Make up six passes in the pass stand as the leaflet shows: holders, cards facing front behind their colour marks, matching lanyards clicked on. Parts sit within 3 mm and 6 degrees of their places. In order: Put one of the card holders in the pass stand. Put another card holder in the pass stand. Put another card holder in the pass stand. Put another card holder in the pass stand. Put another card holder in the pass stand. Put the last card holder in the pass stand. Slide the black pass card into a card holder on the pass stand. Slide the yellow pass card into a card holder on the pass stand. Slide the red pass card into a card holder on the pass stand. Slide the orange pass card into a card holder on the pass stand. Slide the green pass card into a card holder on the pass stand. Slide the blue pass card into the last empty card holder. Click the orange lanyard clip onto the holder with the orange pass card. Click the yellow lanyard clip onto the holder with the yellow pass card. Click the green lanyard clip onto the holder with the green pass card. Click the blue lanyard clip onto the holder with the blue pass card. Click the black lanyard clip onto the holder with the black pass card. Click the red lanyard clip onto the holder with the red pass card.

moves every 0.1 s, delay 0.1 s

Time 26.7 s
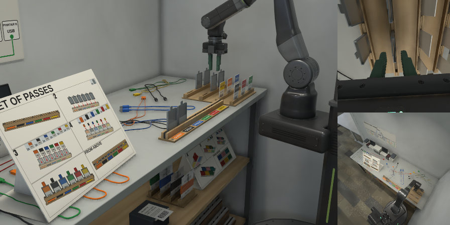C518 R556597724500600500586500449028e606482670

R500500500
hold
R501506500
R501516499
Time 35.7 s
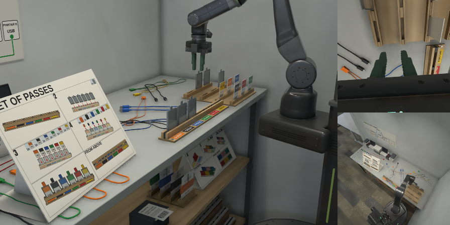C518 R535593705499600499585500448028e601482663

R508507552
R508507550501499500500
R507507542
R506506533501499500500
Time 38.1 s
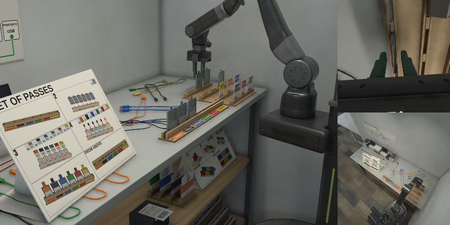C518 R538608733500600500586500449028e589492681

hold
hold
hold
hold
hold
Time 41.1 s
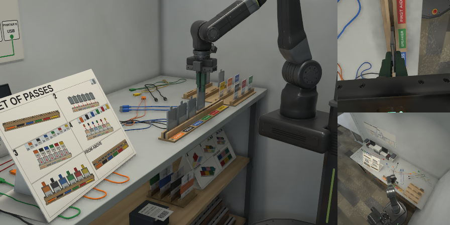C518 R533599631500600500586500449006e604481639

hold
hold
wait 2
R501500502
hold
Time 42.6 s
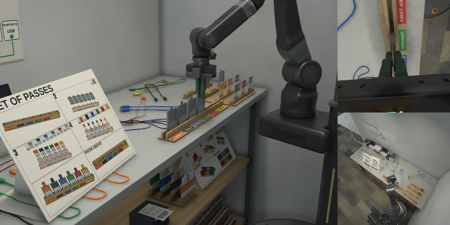C518 R533606631501600499586499449006e599483638

R501504501
R501502501
hold
hold
R501502501500500500522
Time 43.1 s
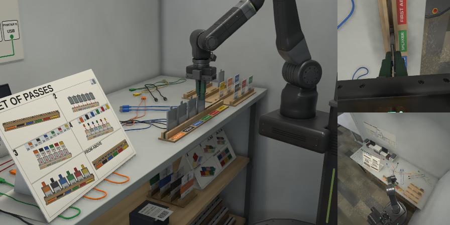C518 R533607631501600499586499449006e598483637

hold
hold
hold
hold
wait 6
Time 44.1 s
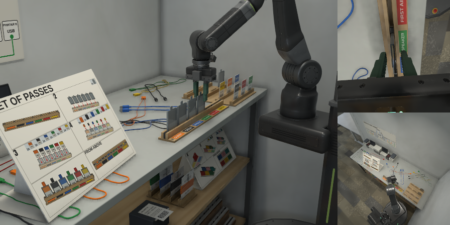C518 R533608631501600499586499449028e598484637

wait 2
R501484502
R502469506500499501500
R508468522500498502500
R513477539499497503500
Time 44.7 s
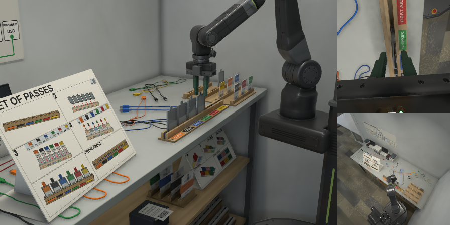C518 R534599633500600499587500450028e606480641

R515485549
R517490552501499500500
R517494553
R517496553501501500500
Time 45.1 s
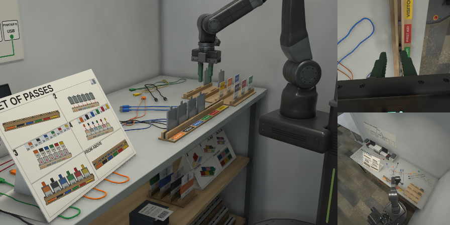C518 R540593655498600498588501452028e615478649

R517498554
R518499554501501499500
R518501553502502498500
R518501553
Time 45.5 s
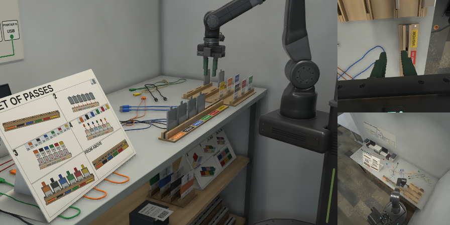C518 R546592675498600498587501451028e617477652

R518502553501502499500
R518502554501503499500
R517503554
R517503553501501499500
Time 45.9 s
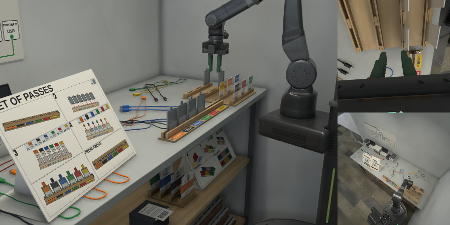C518 R554593699499600499586501448028e616478658

R517504553
R517504553
R517505553
R517506552501499499500
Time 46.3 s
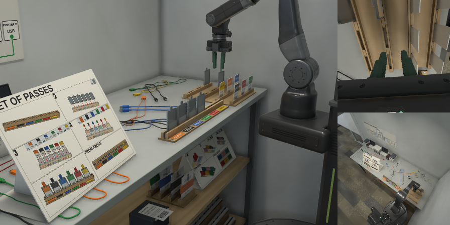C518 R562595725500600500585500447028e610481671

R514506545
R511506535501499500500
R507503520501499500500
hold
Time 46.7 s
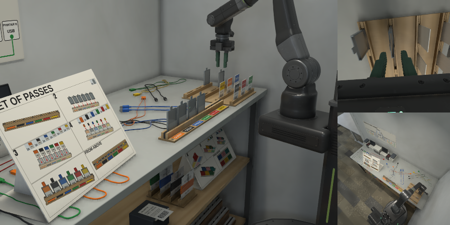C518 R567597743500600500586500449028e607484680

hold
R500500499
hold
hold
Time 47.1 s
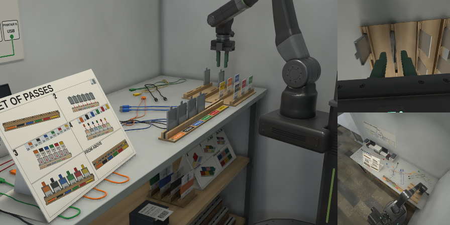C518 R568597744500600500586500449028e607484680

hold
R500499498
hold
hold
R501500499
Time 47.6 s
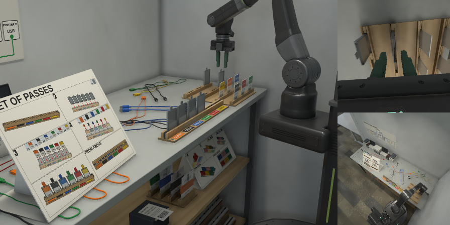C518 R567597743500600501586500449028e607484680

hold
R500506499
R500516499
R500523499
R500524498499499500500
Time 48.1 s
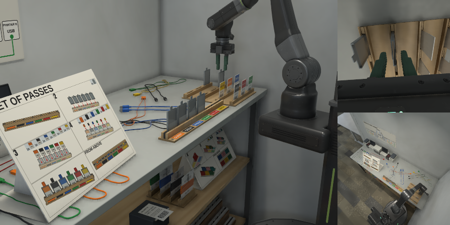C518 R567604743500600500586500449028e605486682

R500518498
R501508499
R501501499
hold
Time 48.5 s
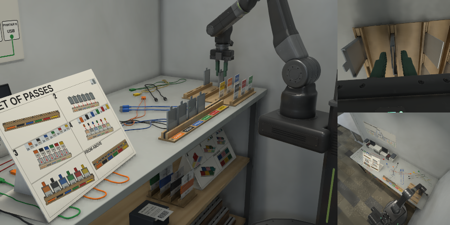C518 R567608743500600500587499450028e602487685

hold
R501499499500500500472
R501499499
hold
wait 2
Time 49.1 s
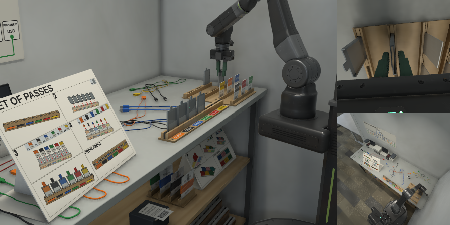C518 R567608743500600500586499450006e602487685

hold
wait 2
R499486497501501501500
R496474491
R489476476501501501500
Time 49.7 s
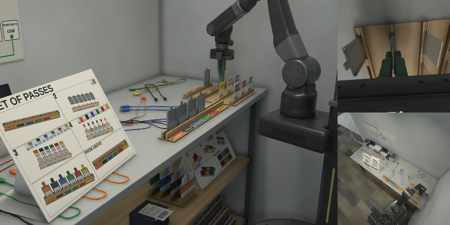C518 R567604742500600501586500449006e605485681

R481485461500502502500
R478490454
R479493453500501500500
R481495453
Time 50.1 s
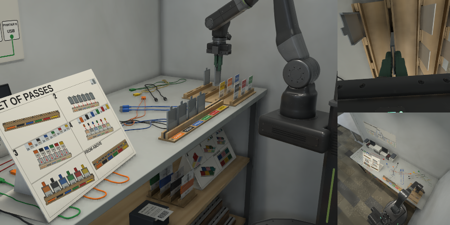C518 R559598726499600501585502447006e608481670

R482497452499501501500
R484498451
R485498451
R486498450
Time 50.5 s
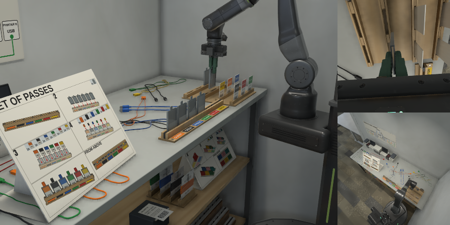C518 R551597704498600501584502446006e610479661

R487499450499499500500
R490500449
R491500449499499500500
R493501449499499500500
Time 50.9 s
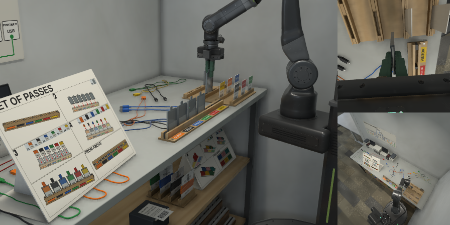C518 R546597685499600501585502447006e612479655

R494501449499499500500
R495502449499499500500
R497503450499499500500
R498503457499499499500
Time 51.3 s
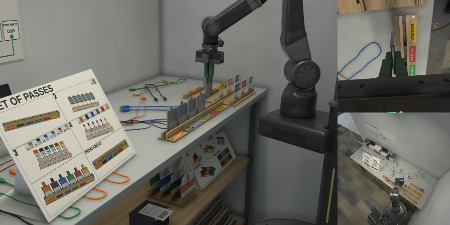C518 R543598659499600501586501448006e613478648

R499503467499499499500
R499502482
hold
R501500501
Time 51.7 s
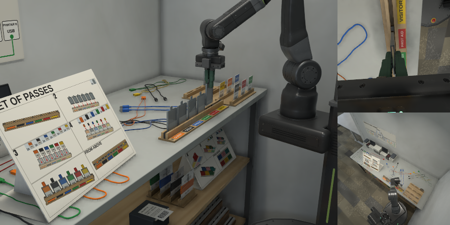C518 R543599647500600500586500449006e612479645

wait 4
R501499501
hold
hold
hold
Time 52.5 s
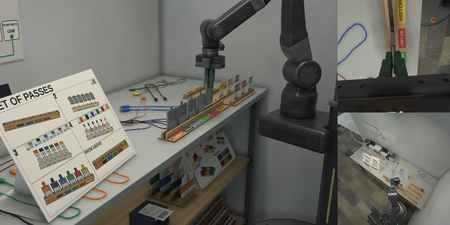C518 R543599648500600500586500449006e612479645

R501504501
R501509501499500500500
R500512501
R500513501
R500512501
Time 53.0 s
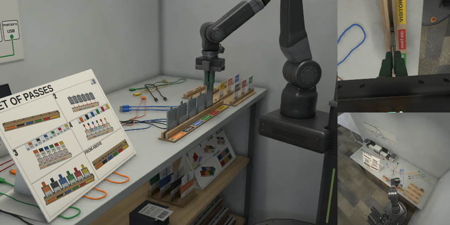C518 R543603648500600499586499449006e608480645

R501511501
R501508500
R501505500
hold
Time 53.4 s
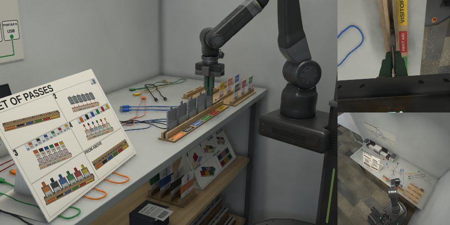C518 R543607648500600499586499449006e605480644

hold
R501501501500500500522
hold
hold
hold
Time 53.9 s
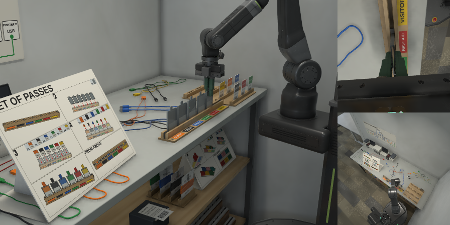C518 R543608648500600499586499449016e605481644

hold
hold
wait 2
R501484500
R501470503
